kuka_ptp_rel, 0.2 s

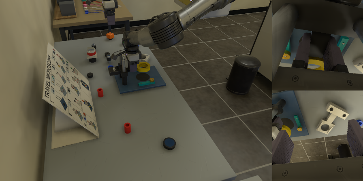R joints 80 29 -80 106 83 -97 76, 488 -84 296, 0 0 -100, 0 -100 0, 94. L joints 79 31 -116 110 69 -65 85, 417 115 89, 0 0 -100, -1 -100 0, 26. Torso joints 389. Base. Camera 645 1016 694, -21 -74 -64, -96 27 -1

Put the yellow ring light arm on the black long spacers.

R: PTP_REL {A1 -0.01, A2 0.03, A3 0.00, A4 0.05, A5 0.01, A6 -0.01, A7 0.02}
L: PTP_REL {A1 -0.40, A2 -0.11, A3 -0.03, A4 -0.29, A5 -0.32, A6 0.14, A7 0.01}
L: GRIP(1.0)
